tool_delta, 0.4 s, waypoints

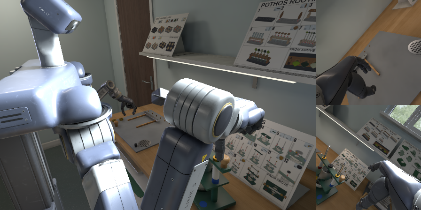R 154 235 388, 23 90 37, 63 -43 65, 96, tips 15 -12 123, 24 105 124, 7 106 126, -10 40 66, -21 39 60. L -231 541 1250, 0 100 1, -96 0 -27, 45, tips 14 -17 124, 23 -77 125, 6 -77 126, -10 -40 66, -22 -39 59. Base. Camera 675, -2 37 93, 100 6 0

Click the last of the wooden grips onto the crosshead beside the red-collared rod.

R500500500500500500499t500500500i500500500m500500500r500500499l500500500 L414595557500502493499t500500500i500500500m500500500r500500500l500500500 B500500500
